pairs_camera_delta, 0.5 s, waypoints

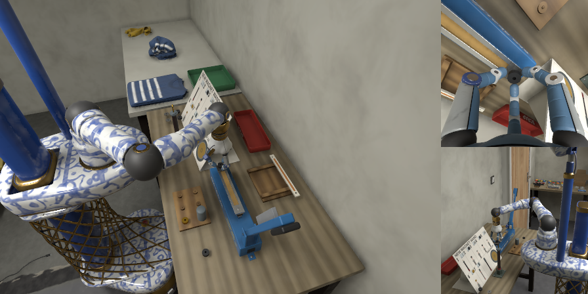R 0 68 1046, 2 73 68, -48 -59 65, 31, tips 0 -24 146, 20 11 147, -20 11 147. Base. Camera 1642, -2 -72 -69

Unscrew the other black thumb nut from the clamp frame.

position x=+0 y=+0 z=+0 rotation rx=+1.5 ry=+42.9 rz=+40.2 grip=+1 thumb thumb_x=+0 thumb_y=+0 thumb_z=+0 index index_x=+0 index_y=+0 index_z=+0 middle middle_x=+0 middle_y=+0 middle_z=+0 | base forward=+0 left=+0 turn_left=+0.0
